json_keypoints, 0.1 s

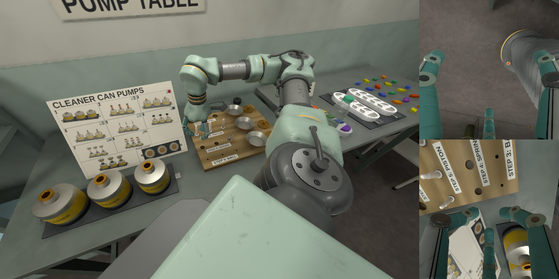R 378 -363 134, 0 1 -100, -27 96 1, 38, tips 0 -27 147, 23 14 146, -23 13 147. L 301 383 188, 0 0 -100, 33 -95 0, 142, tips 0 82 147, 71 -41 147, -71 -41 147. Base. Head -50 48. Camera 75 -61 567, 43 -52 -74, -77 -64 0
{"right": {"points": [377.9, -363.2, 254.4, 386.1, -390.2, 134.2, 370.4, -334.8, 134.5], "thumb": [0.0, -26.8, 146.8], "index": [23.3, 13.6, 146.4], "middle": [-23.1, 13.3, 146.8]}, "left": {"points": [301.6, 383.3, 308.2, 327.5, 306.4, 188.3, 274.7, 459.6, 188.1], "thumb": [0.0, 82.0, 146.6], "index": [71.1, -41.0, 146.5], "middle": [-71.1, -41.0, 146.5]}, "base": [0.0, 0.0, 0.000], "head": [-0.877, 0.836]}

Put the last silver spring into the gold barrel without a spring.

{"right": {"points": [353.7, -430.8, 241.2, 361.7, -458.7, 121.2, 345.9, -402.7, 121.2], "thumb": [0.0, -26.9, 146.8], "index": [23.8, 13.9, 146.4], "middle": [-23.1, 13.5, 146.8]}}
